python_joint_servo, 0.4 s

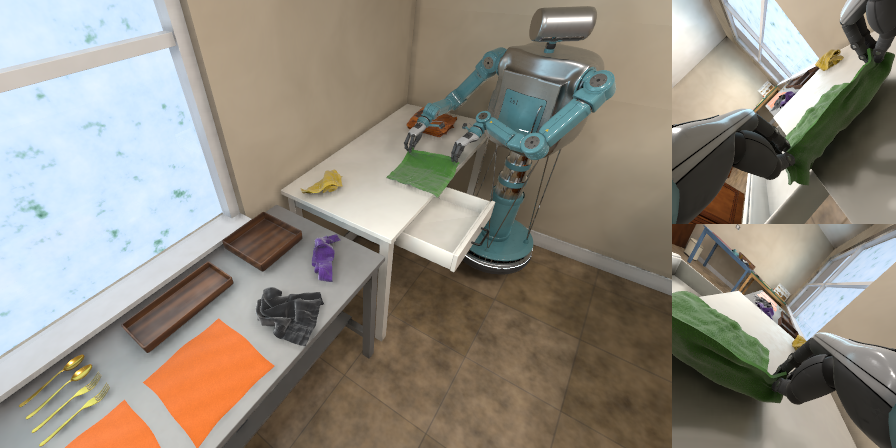R joints 1 38 -7 114 23 -45 17, 493 -307 878, 34 5 -94, 93 13 34, 0, tips 16 43 123, 22 53 126, 3 49 123. L joints 48 -7 -92 93 -15 -107 93, 397 -97 883, 34 5 -94, -93 -13 -35, 0, tips 16 -46 122, 21 -56 125, 4 -53 123. Torso joints 340. Base. Camera 1653 844 1759, -39 -65 -65, -84 55 -4
right.servo_j([0.018, 0.657, -0.116, 1.988, 0.406, -0.779, 0.290])
right.gripper.move(0.000)
right.move_thumb(0.016, 0.043, 0.123)
right.move_index(0.022, 0.053, 0.126)
right.move_middle(0.003, 0.049, 0.123)
left.servo_j([0.830, -0.126, -1.599, 1.628, -0.269, -1.873, 1.622])
left.gripper.move(0.000)
left.move_thumb(0.016, -0.046, 0.122)
left.move_index(0.021, -0.056, 0.125)
left.move_middle(0.004, -0.053, 0.123)
torso.move(0.340)
base.move(0.000, 0.000, 0.000)

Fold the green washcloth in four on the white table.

right.servo_j([0.016, 0.661, -0.115, 1.988, 0.410, -0.780, 0.289])
right.move_thumb(0.020, 0.077, 0.103)
right.move_index(0.018, 0.024, 0.110)
right.move_middle(0.005, 0.039, 0.118)
left.servo_j([0.827, -0.127, -1.602, 1.628, -0.271, -1.873, 1.626])
left.move_thumb(0.020, -0.077, 0.103)
left.move_index(0.019, -0.030, 0.112)
left.move_middle(0.004, -0.045, 0.118)
